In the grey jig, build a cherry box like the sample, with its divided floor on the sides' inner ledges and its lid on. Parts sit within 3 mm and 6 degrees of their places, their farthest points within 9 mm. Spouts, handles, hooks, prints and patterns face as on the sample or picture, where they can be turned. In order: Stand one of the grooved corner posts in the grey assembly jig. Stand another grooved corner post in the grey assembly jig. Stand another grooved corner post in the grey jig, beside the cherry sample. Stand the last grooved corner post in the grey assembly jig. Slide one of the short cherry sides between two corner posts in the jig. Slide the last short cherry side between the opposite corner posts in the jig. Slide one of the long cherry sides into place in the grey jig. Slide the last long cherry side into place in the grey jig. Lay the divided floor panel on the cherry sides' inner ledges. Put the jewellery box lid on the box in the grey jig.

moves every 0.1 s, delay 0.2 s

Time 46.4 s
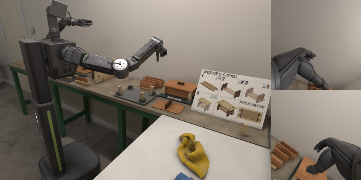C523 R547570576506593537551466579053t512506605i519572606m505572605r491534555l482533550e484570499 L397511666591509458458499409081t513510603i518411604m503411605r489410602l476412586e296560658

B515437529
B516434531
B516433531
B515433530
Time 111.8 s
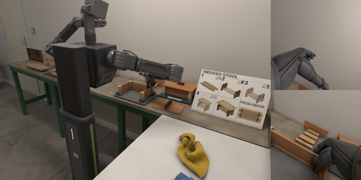C523 R525633590476594523557494582000t513532604i520545605m506545604r492535547l482535543e554574494 L434510634598509480480500402081t513510603i518411604m503411605r489410602l476412586e336561606

R500514500
R500515500
R500516500
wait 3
R500508499500500500500t502523490i498490496m499490495
R500502499t499500500i500499500m500499500
R500500499t500499500i500501500m500501500
R500499499t500499500i500501500m500501500
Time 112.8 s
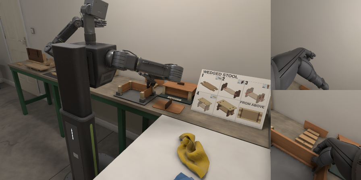C523 R525633590477595523556494582001t514532604i520546605m506546604r492535547l482535543e554575494 L434510634598509480480500402081t513510603i518411604m503411605r489410602l476412586e336561606

R499497498t500499499i500502499m500502499
R499495498t500499499i500503500m500503500
R499489499t500492499i500509500m500509500r500499503l500500502
R500482500m500508501l500499503
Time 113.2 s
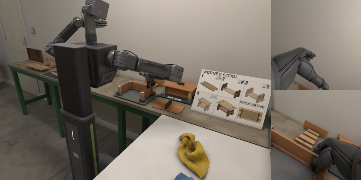C523 R525633590477595522556494582006t513529604i520548605m506547604r492535547l482535543e554574494 L435511635598509480480499402081t513510603i518411604m503411605r489410602l476412586e336560606

R501475504t499494501r500498504l500499505
R504470511r500499505
R509472528501500499500m499501500r500500504e502486523
R515477546
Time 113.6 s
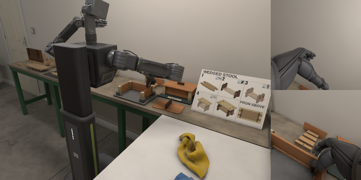C523 R525628590477595523557494582022t513522604i520556605m506555605r492534551l482534547e554572494 L435510635598509480480499402081t513510603i518411604m503411605r489410602l476412586e336561606

R519485561502500499500r500501502l501499502
R522490569
R522494571502500499500r500500501l500500501
R523497572503501499500l500500501
